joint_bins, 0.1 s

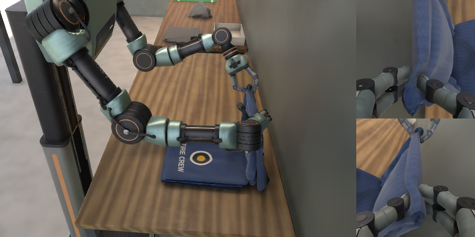R joints 31 10 64 74 -81 -35, 641 -119 316, 27 88 -40, 77 5 64, 3, tips 0 -10 143, 12 10 145, -12 10 145. L joints 23 -8 91 20 -81 -6, 641 76 315, 50 -47 -73, -82 2 -57, 2, tips 0 8 142, 12 -11 145, -12 -11 145. Torso joints 940. Base. Camera 438 -984 924, -6 81 -58, 100 7 0

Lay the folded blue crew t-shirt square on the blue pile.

124 128 133 129 129 127 0 128 128 128 128 128 128 128 128 128 125 129 132 131 127 126 0 128 128 128 128 128 128 128 128 128 128 128 128 128
